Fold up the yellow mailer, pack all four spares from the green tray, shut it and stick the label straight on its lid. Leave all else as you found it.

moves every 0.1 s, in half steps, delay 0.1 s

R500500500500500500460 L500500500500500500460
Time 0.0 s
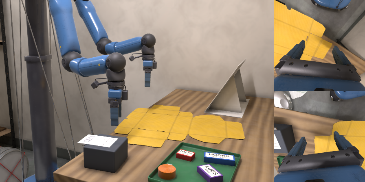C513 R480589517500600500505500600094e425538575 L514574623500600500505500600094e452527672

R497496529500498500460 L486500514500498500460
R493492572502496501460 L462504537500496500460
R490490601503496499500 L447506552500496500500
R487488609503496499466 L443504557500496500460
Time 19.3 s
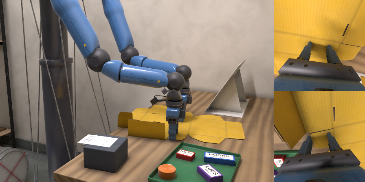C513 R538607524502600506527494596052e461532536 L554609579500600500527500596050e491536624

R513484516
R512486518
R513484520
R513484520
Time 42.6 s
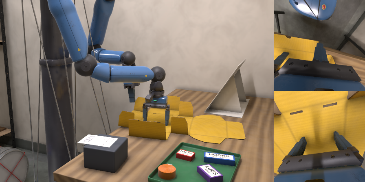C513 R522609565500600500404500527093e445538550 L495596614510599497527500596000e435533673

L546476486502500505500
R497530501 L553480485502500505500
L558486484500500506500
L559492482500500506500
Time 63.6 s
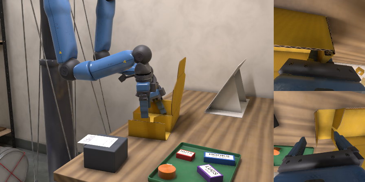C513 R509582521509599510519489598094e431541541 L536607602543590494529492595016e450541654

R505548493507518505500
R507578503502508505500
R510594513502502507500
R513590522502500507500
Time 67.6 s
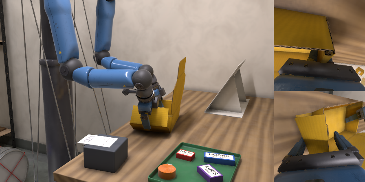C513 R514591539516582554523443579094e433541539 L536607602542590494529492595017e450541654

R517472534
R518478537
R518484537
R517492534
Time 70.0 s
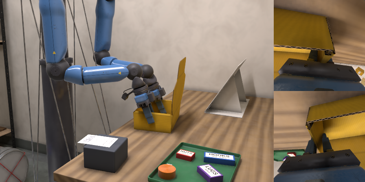C513 R518600543541591488528500596019e416542545 L536607602542590495529492595017e450541653

R512530492500500496490
R510524495500500500492
R510524497499500502493
R510524497499500502493
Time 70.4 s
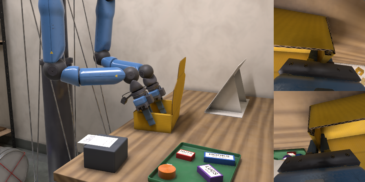C513 R518601543543589488528500596013e414542545 L536607602542590495529492595017e450541653

R509522499499500502494
hold
R511522500
hold
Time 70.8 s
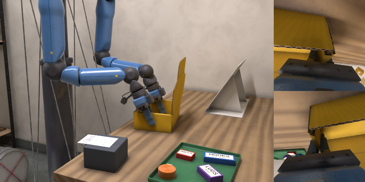C513 R518601542543589487528500596012e414542545 L536607602542590495529492595017e450541653

hold
hold
hold
hold
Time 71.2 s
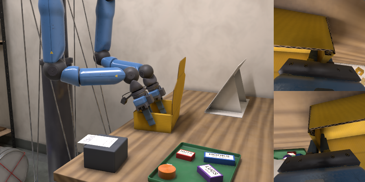C513 R518601542543589487528500596012e415542545 L536607602542590495529492595017e450541653

hold
R509532499501500503508
R509542499
R507540498499500504508
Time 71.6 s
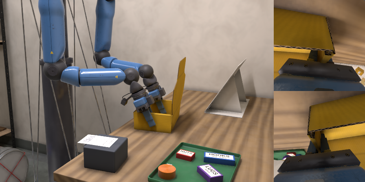C513 R518604542543589487528500596014e415542545 L536607602542590495529492595017e450541654

R507538498
R507532498
R505536498497500503500
R506540491488500504500
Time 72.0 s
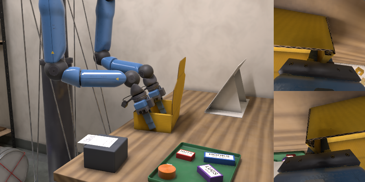C513 R518606542542590487528501596014e416542545 L536607602542590495529492595017e451541653

R504542489481500505500
R506540490484500502508
R506540491490502503508
R506538491491502501500
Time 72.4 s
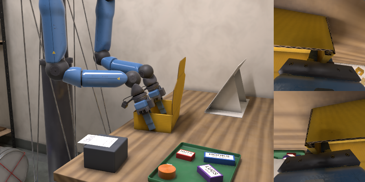C513 R518607542540590482527507596016e417542545 L536607602542590495529492595017e451541653

hold
hold
hold
hold
R507532494496504499514 L508530507500496496513
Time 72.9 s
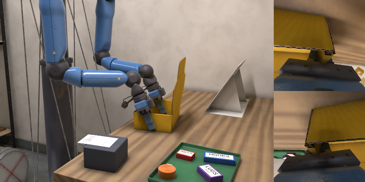C513 R518607542540590482526508596016e417542545 L536607602542590495529492595017e451541653

R508524497501504498500 L507524505497496497500
R507516498503502497500 L507516503495498496500
R509510499504502495500 L507508498493498495500
R509502499504500495500 L506502496491500496500
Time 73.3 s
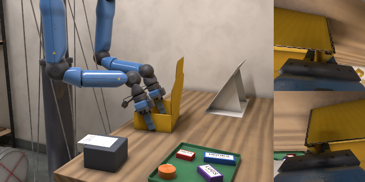C513 R518606542540590485527504596026e416543545 L536607602541591492528495596030e449541654

R506492502504500495500 L503492497490500498500
R491456505503502499500 L490456503496500500500
R474418507502502501500 L474420507499500502500
R462406509501500503500 L464406509499500502500
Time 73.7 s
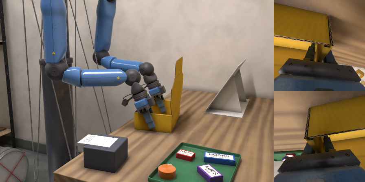C513 R518599543541590488528500596030e412542545 L535599601541591488528500596030e446540657

R462410504502500505500 L461406512500500504500
R463432475502506505500 L457426517502500507500
R465458441504514506500 L454452523503500508500
R464478417505518509500 L452468528503500510500
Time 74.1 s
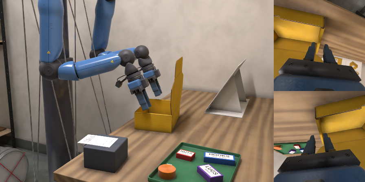C513 R509582540538592488531500595030e408542545 L525581605538592489528500596030e441538661

R465490404503520508538 L449476531503500510514
R467494399503522508500 L451480530503500510500
R473496399503522508500 L459484529503500510500
R484500399503520508500 L471488525503500510500
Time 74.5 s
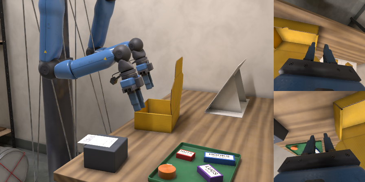C513 R502579519531594486546498589041e410542548 L515575612532594491528500596038e434535666

R492506396503520508500 L479492522503500510500
R499510392503522508500 L486496520503500510500
R501510393503522508500 L488496519503500510500
R503510394503520508500 L488496519503500510500
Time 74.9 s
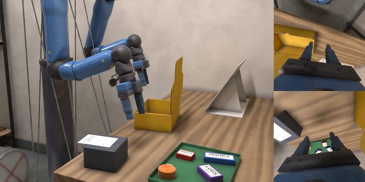C513 R500580496523596485559498581068e421542544 L510573617525597492528500596044e431534665

R503508394503520508500 L488496519503500508500
R503508394503520508500 L488496519503500508500
R502508402502518505500 L488496519503500510500
R500504440501512503500 L493498512
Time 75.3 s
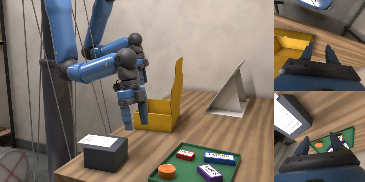C513 R501582473516598485571499571068e434540532 L508572621518598494528500596044e430534662

hold
R500500500
hold
hold
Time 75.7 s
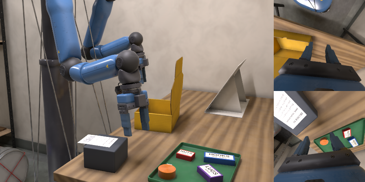C513 R501582468514598485573500568068e435540530 L507572622517598495528500596044e429534662

hold
hold
L498502499
hold
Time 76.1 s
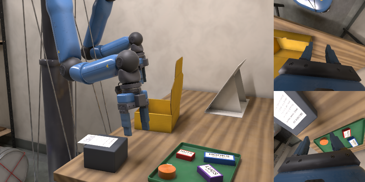C513 R501582468514598485573500568068e435540530 L507572622517598495528500596044e429534662

L499500502
hold
hold
B501498504
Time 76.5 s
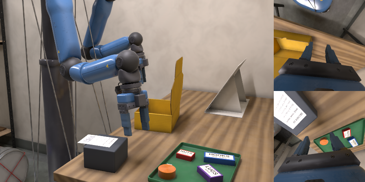C513 R501582468514598485573500568068e435540530 L507572622517598495528500596044e429534662

B506494518
B511488535
B516483550
B519479558
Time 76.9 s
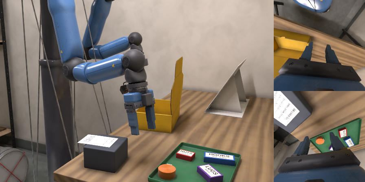C513 R512582470516598486568500574068e444540526 L506572624517598496521501598044e425534656

B519479559
B517482553
B513486541
B508492525
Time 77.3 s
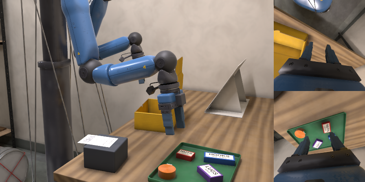C513 R538583475518598489554500584068e460540520 L507572626517598499504500600044e421534645

hold
hold
hold
hold
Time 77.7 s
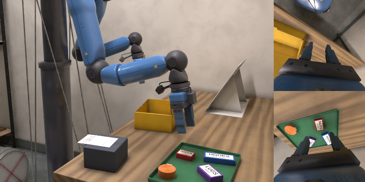C513 R542582477518598489552500586068e462540520 L506572628517598499501500600044e420534645

hold
hold
hold
hold
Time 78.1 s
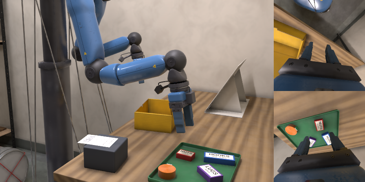C513 R542582477518598489552500586068e462540520 L506572627517598500501500600044e420534645

hold
hold
hold
hold
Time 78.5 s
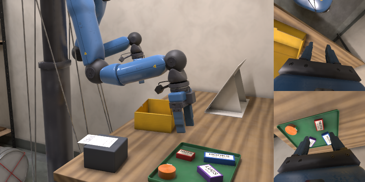C513 R542582477518598489552500586068e462540520 L506572627517598499501500600044e420534645

hold
hold
R502526501500500500497 L511500511500512500500
R504554501 L521500519500526500500
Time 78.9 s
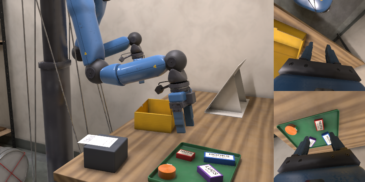C513 R542583477518598489552500586068e462540520 L506572628517598499503500600044e421534643

R504564501 L524500520500530500500
R504564501500498500500 L524498520500528500500
R503560503 L518500516502522501500
R501552503 L512500509503514499500
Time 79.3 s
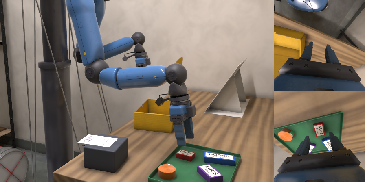C513 R543597477518598490551500586065e461540520 L512572632517598495524501597044e425537637

R500546500 L504500506
R500540500
R500524500
hold
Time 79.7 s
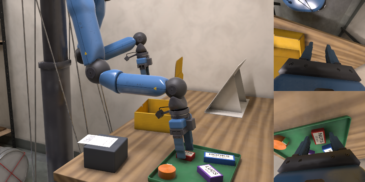C513 R543606478518598490551500586065e462540520 L513572633517598496528500596044e426537637

R500500500
R500498500500500500497
hold
hold
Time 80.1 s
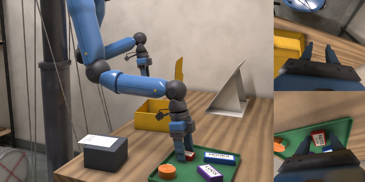C513 R543607478518598490551500586065e462540520 L513572633517598496528499596044e426537637

R500500500
R500500500500500500497
hold
R500500500500500500497
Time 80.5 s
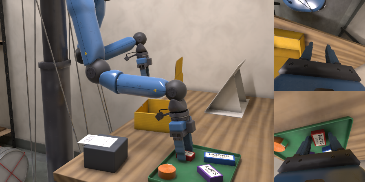C513 R543607478518598490551500586059e462540520 L513572633517598496528499596044e426537637

hold
R500500500500500500497
hold
R500498500500500500497
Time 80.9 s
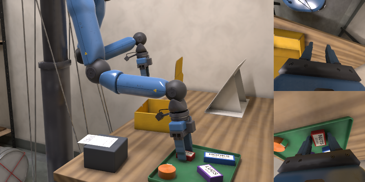C513 R543608478518598490551500586053e462540520 L513572633517598496528499596044e426537637

hold
R498500499500500500497
hold
R500500500500500500497
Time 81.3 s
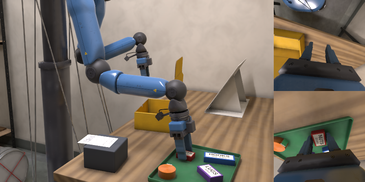C513 R543607477518598490551500586047e462540520 L513572633517598496528499596044e426537637

hold
R500498500500500500497
hold
R500500500500500500497
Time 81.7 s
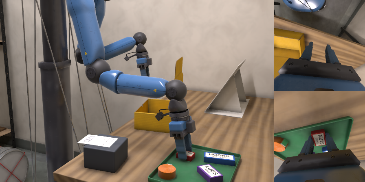C513 R543607477518598490551500586041e462540520 L513572633517598496528499596044e426537637

hold
R500500500500500500497
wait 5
L500498500
hold
hold
hold
